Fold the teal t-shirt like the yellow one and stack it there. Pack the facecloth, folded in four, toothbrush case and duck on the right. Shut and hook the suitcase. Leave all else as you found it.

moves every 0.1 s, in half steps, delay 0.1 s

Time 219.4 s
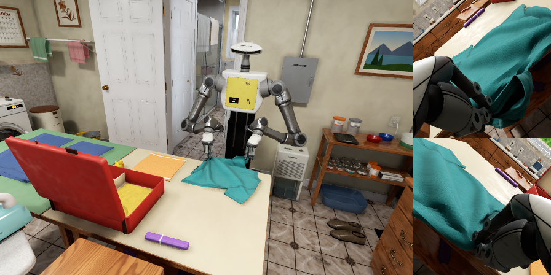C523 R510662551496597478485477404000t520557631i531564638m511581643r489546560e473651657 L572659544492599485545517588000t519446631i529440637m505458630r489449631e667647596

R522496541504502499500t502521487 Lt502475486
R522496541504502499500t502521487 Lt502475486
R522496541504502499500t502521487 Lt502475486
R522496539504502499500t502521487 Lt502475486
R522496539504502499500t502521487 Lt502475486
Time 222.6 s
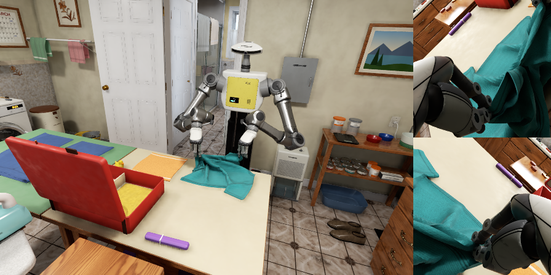C523 R493643520501600500493500400000t519553632i531562638m506558638r489546560e462632617 L557643521499600500556501583000t519446631i529440637m505458630r489449631e646636562

R495492498t503525486 Lt502476486
Rt503525486 Lt502476486
Rt503525486 Lt502476486
Rt503525486 Lt502476486
R498492501t503525486 L501496502t502476486
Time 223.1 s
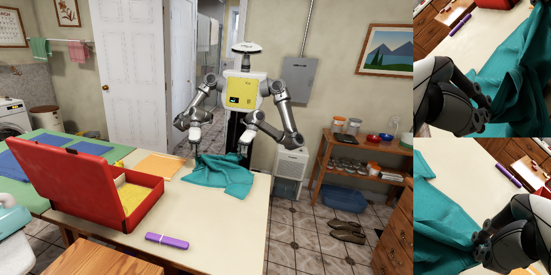C523 R492643519501600500493500400000t519553632i531562638m506558638r489546560e461632617 L556642521499600500556500583000t519446631i529440637m505458630r489449631e645635561

R498484501t503525486 L501492502t502476486
R497476499t503525486 L502486499t502476486
R495472498t503525486 L502480499t502476486
R495468498t503525486 L502478499t502476486
R495468498t503525486 L500480500t502476486
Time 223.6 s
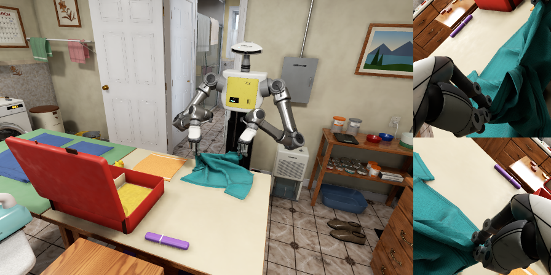C523 R491639519501600500493500400000t519553632i531562638m506558638r489546560e461630615 L556638520499600500556501583000t519446631i529440637m505458630r489449631e644634560

R495472498t503525486 L500486500t502476486
R497478499t503525486 Lt502476486
Rt503525486 Lt502476486
Rt503525486 Lt502476486
Rt503525486 Lt502476486
Rt503525486 Lt502476486
R497480499t503525486 L503496503t502476486
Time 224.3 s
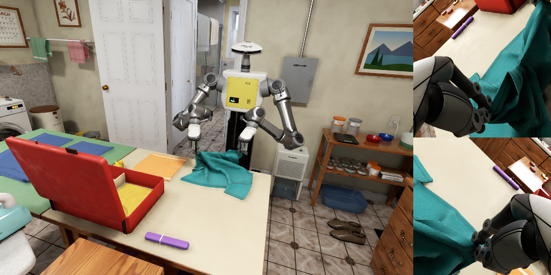C523 R491638519501600501493501400000t519553632i531562638m506557638r489546560e461630614 L556637519500600500556500583000t519446631i529440637m505458630r489449631e643633559

R497474499t503525486 L503490503t502476486
R497468499t503525486e490482484 L503484503t502476486
R498464501t503526486 L503480503t502476486
R498460501t503526485 L504480505t502476486
R500458500t503526485 L504480505t502476486
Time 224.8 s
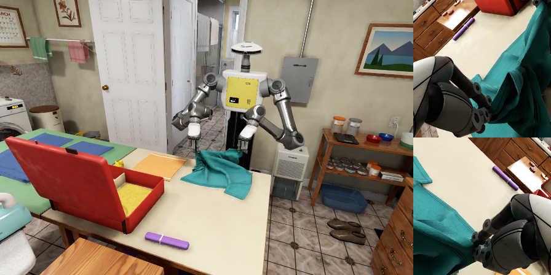C523 R491634518501600501493501400000t519552632i530561638m506545631r489546560e459628613 L556634519500600500556500583000t519446631i529440637m505458630r489449631e642632557

R499462498t503527485 L504486505t502476486
Rt503527485m500497498 Lt502476486
Rt503527485 L503498501t502476486
R502480499t503527485 Lt502476486
Rt503527485m500499500 Lt502476486
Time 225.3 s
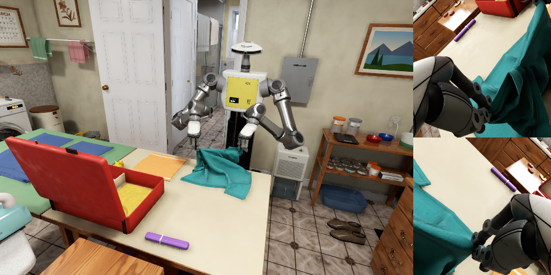C523 R491633519500600501493501400000t519552632i530561638m505540627r489546560e459627612 L556632519500600500556500583000t519446631i529440637m505458630r489449631e642631556

Rt503527485 Lt502476486
R500476500t503527485 L504492505t502476486
R500470500t503527485 L503488503t502476486
R501464497t503527485 L503482503t502476486
R501460497t503527485 L501480504t502476486
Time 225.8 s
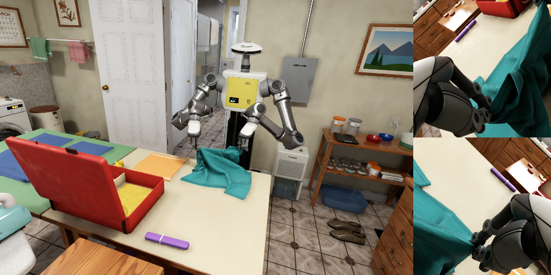C523 R491632519500600501493501400000t519552632i530560637m505540628r489546560e459626611 L556631519500600500556500583000t519446631i529440637m505458630r489449631e641631555

R502460499t503526485 L501480504t502476486
R501478504t502522487 L501484502t502476486
R500490500t502522487 L500490500t502476486
Rt502522487 L500494500t502476486
Rt498490504i496497499m501514508r500499504 Lt502476486
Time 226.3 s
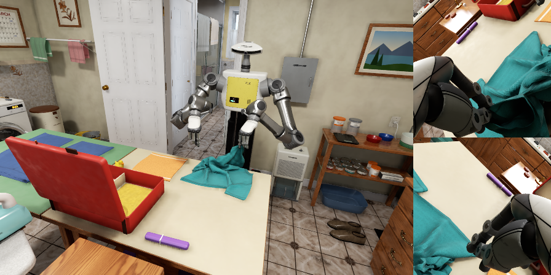C523 R491626518500600500493500400000t520557630i529557637m505540628r489546560e458624609 L556628519500600500556500583000t519446631i529440637m505458630r489449631e640630554

Rr500498506 Lt502476486
Rt498489504i496497499m501513507r500498507 Lt502476486
Rt499497500i497494498m501504501r500500501 Lt502476486
Rt499496500i498495498m501504501r500501498 Lt502476486
Rt499494501i499495499r500500498 Lt502476486
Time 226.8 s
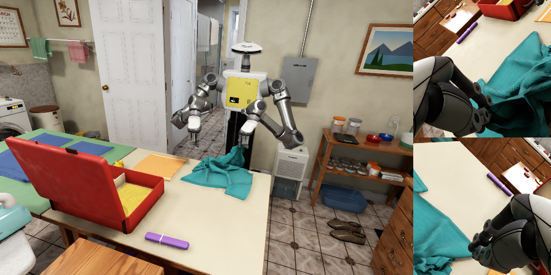C523 R491626518500600500493500400000t519553631i527559637m506549632r489545565e458624609 L556628520500600500556500583000t519446631i529440637m505458630r489449631e640629554

Rt499495501m500504502r500500501 Lt502476486
R501500504500498500500t498491502i499500500m500508503r500499502 L504498499t502476486
R500504506500496500500t496478503i501513502m500514503r500499503 L506498494500502500500t502476486
R497508510498494501500t494467502i501523501m500534504r500499505 L511498488500504500500t502476486
R495510510498492501500t495470501i500524500m500527502 L512498485500506500500t502476486
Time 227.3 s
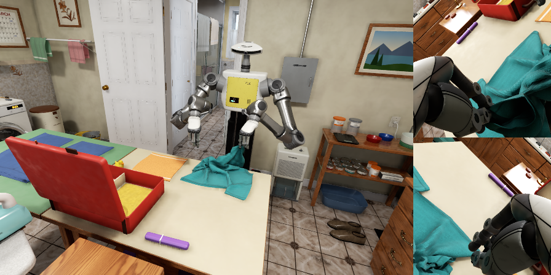C523 R490628519500600499496499400029t515528634i529574638m506572636r489543569e458625610 L557628517500600500558500582000t519446631i529440637m505458630r489449631e642629554

R496512512498492501500t497480499i499517499m500520500r500500503 L515498482500506500500t502476486
R496514514497490499500i498509498m500509499 L516496480500506500500t502476486
R496516514497490499500t499497500 L518496477500506500500t502476486
R494516515498488501500 L518498477500508500500t502476486
R494518515498488501500 L519498475500508500500t502476487
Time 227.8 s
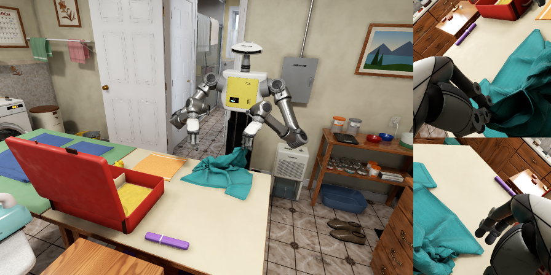C523 R489631522500600498504498400055t513514633i526587636m506586635r489544571e455627616 L561627512500600500562500578000t519446631i529440637m505458630r489449631e646627553

R494516515497488499500 L519498475500508500500t502476487
R496516514497490499500i499499499 L518498477498508501500t502476486
R494516515497490499500t500501501 L518498477498508501500t502476486
R494516515498490501500 L516498480500506500500t502476486
R496514512498490501500 L514496480500506500500t502476486
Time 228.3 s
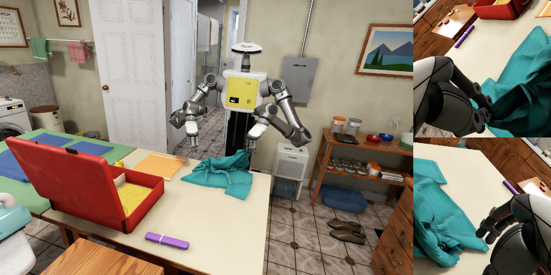C523 R488636525501600496514496401054t513515634i525586635m506586635r489544571e453629623 L565627506500600500567500574000t519446631i529440637m505458630r489449631e651624552

R497510510498492501500 L514498485t502476486
R497510510497494499500 L513498487500504500500t502476487
R498506507 L510498492500504500500t502476487
R499502504500498500500 L505496496t502476486
Lt502476486
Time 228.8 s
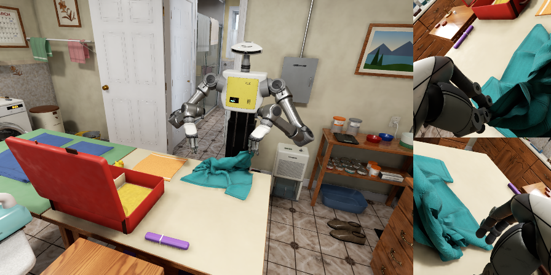C523 R487639526501600495518495402054t513516634i525586635m506586635r489544571e452629626 L567627503500600500570500572000t519446631i529440637m505458630r489449631e653623552

Lt502476486
Lt502476486
Lt502476486
Lt502476486
Lt502476486
L503498501t502476486
L506494500t502476486
L512490498500502500500t502476486
L518484498500506500500t502476486
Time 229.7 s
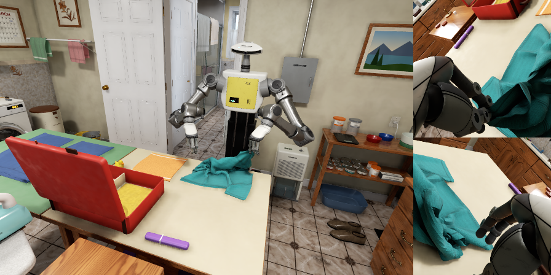C523 R487639526501600495519495402054t513516634i525586635m506586635r489544571e452629626 L568627502500600500570500571000t519446631i529440637m505458630r489449631e654622552

L522482497500506500500t502476486
L526478495498506501500t502476486
L528478495499506503500t502476487
L526478495500506500500t502476486
L525480493500506500500t502476486
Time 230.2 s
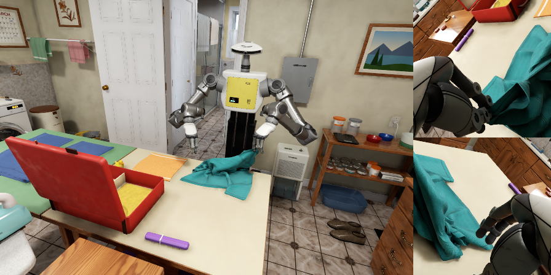C523 R487639526501600495519495402054t513516634i525586635m506586635r489544571e452629626 L573623501500600500574500568000t519446631i529440637m505458630r489449631e659619551

L523480494500506500500t502476486
L520484497t502476486
L515486499500502500500t502476486
L510492499t502476486
Lt502476486
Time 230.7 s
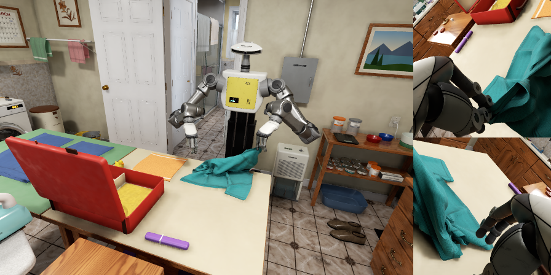C523 R487639526501600495519495402054t513516634i525586635m506586635r489544571e452629626 L576620500500600500576500566000t519446631i529439637m505458630r489449631e661617551

Lt502476486
Lt502476486
Lt502476486
Lt502476486
R504498501t500498500i500502500m501502500 Lt502476486
R511498496500504500500t499496499i500504500m501504500 Lt502476486
R518500490500508500500 Lt502476486
R524504483500512500500t500498500m500502500 Lt502476486
R528508482500514500500t500499500 Lt502476486
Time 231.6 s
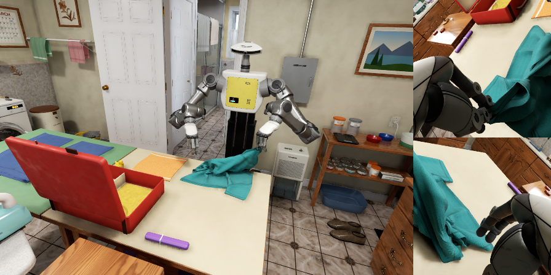C523 R488639525501600495515495401061t512512634i525589635m507590635r489544571e455630623 L576620500500600500575500566000t519446631i529439637m505458630r489449631e661617551

R530512481501516502500 Lt502476486
R528514482501518502500 Lt502476486
R528520482500520500500 Lt502476486
R526524483500520500500 Lt502476486
R524528483501520502500 Lt502476486
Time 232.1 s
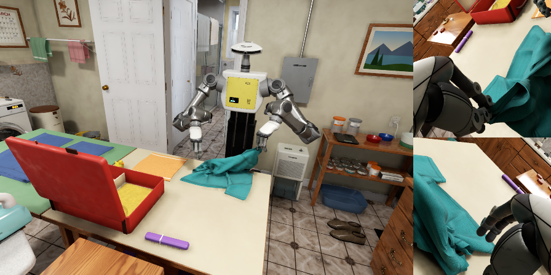C523 R495644519501600496497496400062t512512634i525589635m507590635r489544571e463634618 L576620500500600500575500566000t519446631i529439637m505458630r489449631e661617551

R521530487501520502500 Lt502476486
R516532490500520500500 Lt502476486
R511534494500520500500 Lt502476486
R506534498 Lt502476486
R504538501501506502500 Lt502476486
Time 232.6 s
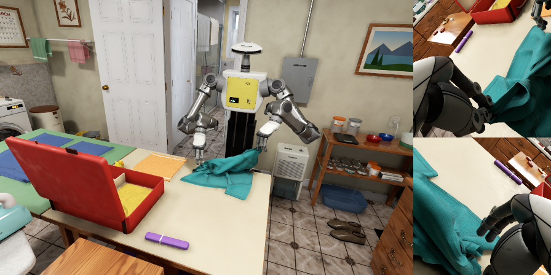C523 R498653516500600497482497402062t512512634i525589635m507590635r489544571e471639617 L576620500500600500575500566000t519446631i530439637m505458630r489449631e661617551

R503540501 Lt502476486
R503538501 Lt502476486
R503534501498500501500 Lt502476486
R503530501 Lt502476486
R503518501 Lt502476486
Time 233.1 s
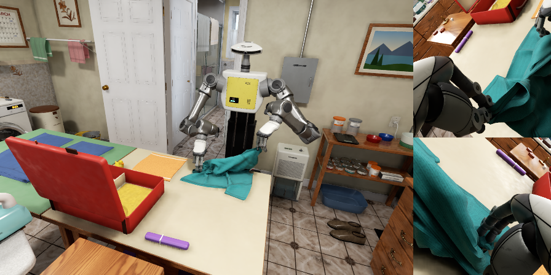C523 R499662516499600497481497402062t512512634i525590635m507590635r489544571e473641620 L576620500500600500575500566000t519446631i529439637m505458630r489449631e661617551

Lt502476486
Lt502476486
Lt502476486
Lt502476486
Lt502476486
Rt500503500i500498500m500498500 Lt502476486
Rt501505500i500495500m500495500 Lt502476486
Rt501505500i500495500 Lt502476486
Rt501505500i500495500m500495500 Lt502476486
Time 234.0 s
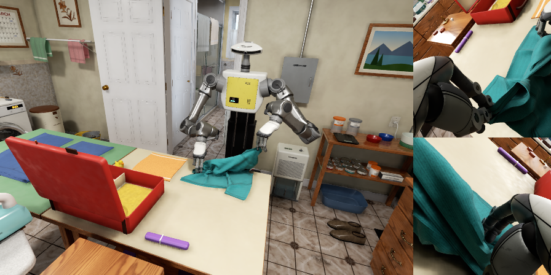C523 R499664516499600497481496402056t513515634i525587635m507587635r489544571e473642621 L576620500500600500575500566000t519446631i529439637m505458630r489449631e661617551

Rt501504500i500495500m500495500 Lt502476486
Rt501504500i500495500m500495500 Lt502476486
Rt501503500i500495500m500495500 Lt502476486
Rt500503500i500496500m500495500 Lt502476486
Rt501503500i500496500m500495500 Lt502476486
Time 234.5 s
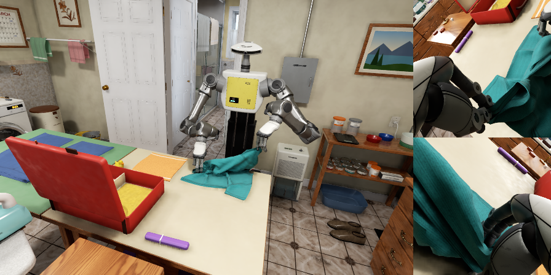C523 R499664516499600497481496402043t514521634i525579635m507580635r489544571e473642621 L576620500500600500575500566000t519446631i529439637m505458630r489449631e661617551

Rt500503500i500496500m500495500 Lt502476486
Rt501503500i500496500m500495500 Lt502476486
Rt501503500i500496500m500495500 Lt502476486
Rt501504500i500496500m500495500 Lt502476486
Ri500496500m500494499 Lt502476486
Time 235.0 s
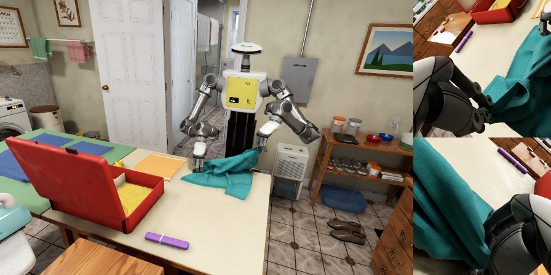C523 R499664516499600497481496402032t514524634i525574635m507573636r489544571e473642621 L576620500500600500575500566000t519446631i529439637m505458630r489449631e661617551

Rt501504500i500496500m500494499 Lt502476486
Rt501504500i500495500m500495500 Lt502476486
Rt501504500i500495500m500495500 Lt502476486
Rt501505500i500495500m500495500 Lt502476486
Rt501505500i500495500m500495500 Lt502476486
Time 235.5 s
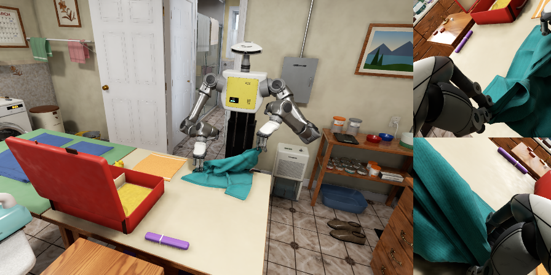C523 R499664516499600497481496402022t515527634i526567635m507565635r489544571e473642621 L576620500500600500575500566000t519446631i529439637m505458630r489449631e661617551

Rt501506500i500495500m500495500 Lt502476486
Rt501507500i500495500m500494500 Lt502476486
Rt501507500i500494500m500494500 Lt502476486
Rt501508500i500494500m500494500 Lt502476486
Rt502509499i500494499m500493499 Lt502476486
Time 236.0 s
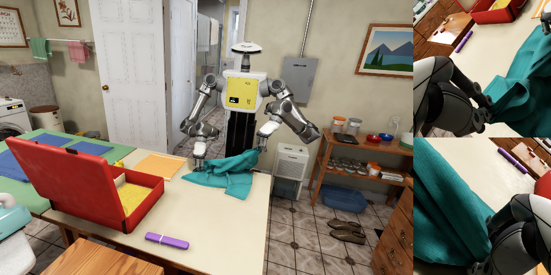C523 R499664516499600497481496402011t515531636i526559636m507558636r489544571e473642621 L576620500500600500575500566000t519446631i530439637m505458630r489449631e661617551

Rt501505499i500493499m500493499 Lt502476486
Ri500494499 Lt502476486
Rt501508498i499497499m499498499 Lt502476486
Rt503522494i497494497m498492496r500500499 Lt502476486
Rt504535487i496488494m498487492r500500497 Lt502476486
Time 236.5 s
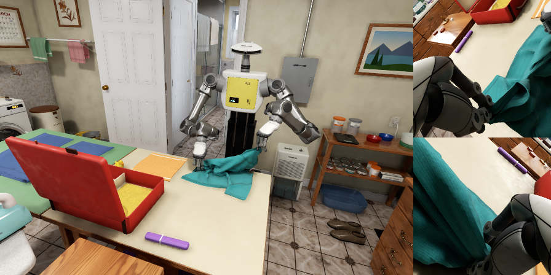C523 R499664516499600497481497402005t515532636i526553635m507552636r489544571e473642621 L576620500500600500575500566000t519446631i530439637m505458630r489449631e661617551

Rt506543481i496486492m498483489 Lt502476486
Rt506542482i496486493r500500497 Lt502476486
Rt505541482r500500497 Lt502476486
Rt505540482r500500497 Lt502476486
Rt505540482i497483492r500500497 Lt502476486
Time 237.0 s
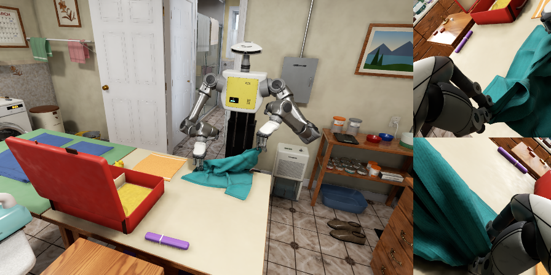C523 R498664516499600497481497402000t516536635i523554635m506550634r489544566e473642621 L576620500500600500575500566000t519446631i530439638m505458630r489449631e661617551

Rt505540482r500501497 Lt502476486
Rt505540482i496483492r500501497 Lt502476486
R504496501t505540482i494485493r500501497 Lt502476486
Rt505540482 Lt502476486
Rt505540482r500501498 Lt502476486
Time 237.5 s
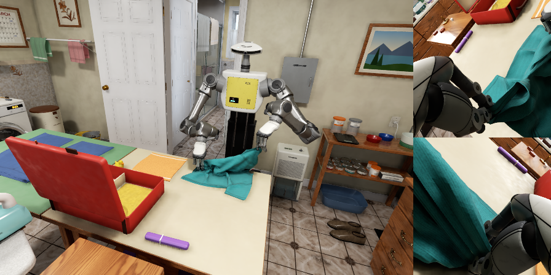C523 R498664516499600497480497402000t516536635i526553635m506550634r489545562e473642621 L576620500500600500575500566000t519446631i530439638m505458630r489449631e661617551

Rt505540482i495483492 Lt502476486
Rt505540482r500502499 Lt502476486
Rt505540482 Lt502476486
Rt505540481 Lt502476486
Rt505540481 Lt502476486
Rt505540481 Lt502476486
Rt505540481 Lt502476486
Rt505540482 Lt502476486
Rt505540482 Lt502476486
Rt505540481 Lt502476486
Rt505540481 Lt502476486
Rt505540481 Lt502476486
R504494501t505540481 Lt502476486
Rt505540481 Lt502476486
Rt505540481 Lt502476486
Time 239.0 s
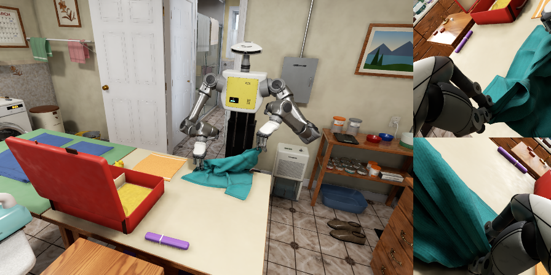C523 R498664516499600497480497402000t516536635i526552635m506550634r489547560e473642621 L576620500500600500575500566000t519446631i530439637m505458630r489449631e661617551

Rt505540481 Lt502476486
Rt505540481 Lt502476486
Rt505540481 Lt502476486
Rt505540481 Lt502476486
Rt505540481 Lt502476486
Rt505540481 Lt502476486
Rt505540481 Lt502476486
R504496501t505540481 L507494502t502476486
R506496504t505540481 L506498504t502476486
R506496511498500501500t505540481 L503502508500498500500t502476486
R508496516496500499500t505540481 L499504511t502476486
R509496520496500499500t505540481 L496506512500498500500t502476486
R510496522496500501500t505540482m498484490 L494508515500498500500t502476486
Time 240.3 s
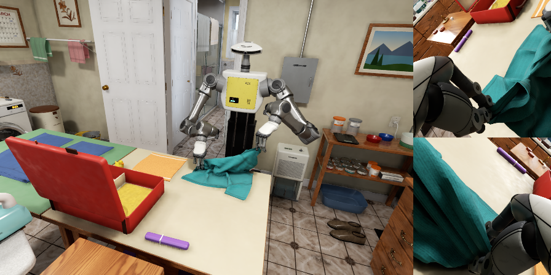C523 R499664518499600495480495402000t516537635i526553635m506551635r489547560e473643624 L575622501500600500575500566000t519446631i529440637m505458630r489449631e660619552

R511496526496500501500t505540482 L493510517500496500500t502476486
R512496530496500499500t505539482 L491512518t502476486
R514494533496498499500t505538482e495506523 L490512520498496501500t502476486
R515494533496498501500t505538482e495506523 L490512520t502476486
R518496534496500501500t505537482e499508522 L488512521500496500500t502476486
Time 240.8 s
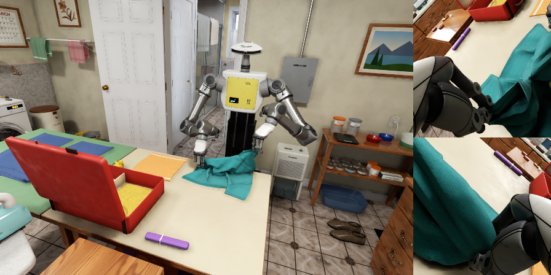C523 R499663523498600491481490402000t517540635i527555636m507556637r489547560e472645630 L572626505500600500572500569000t519446631i529440637m505458630r489449631e658622554

R518496534497500499500t505536482e503510522 L490512520500496500500t502476486
R521494535497500499500t504535482m497476486e505508521 L492512520t502476486
R520492533t504533483 L494510519498498501500t502476486
R519494531499500498500t504531484i492477490m496471484 L494508519t502476486
R519496531499500498500t503530484 L495508516501498502500t502476486
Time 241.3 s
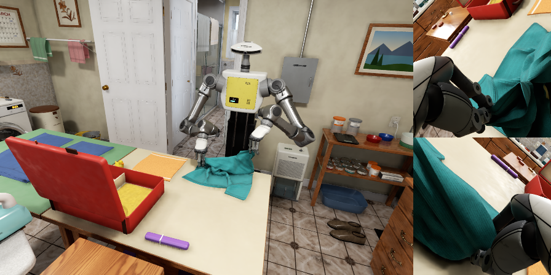C523 R500663528496599487481486403000t518547633i529560637m507565641r489547560e471646635 L568630508500600500571500571000t519446631i529440637m505458630r489449631e656626556

R520494529t503529484 L496506514t502476486
R521494524501498497500t503529485 L499500511500498500500t502476486
Rt503528485 Lt502476486
Rt503528485m495466481 Lt502476486
Rt503528485 L506496504t502476486
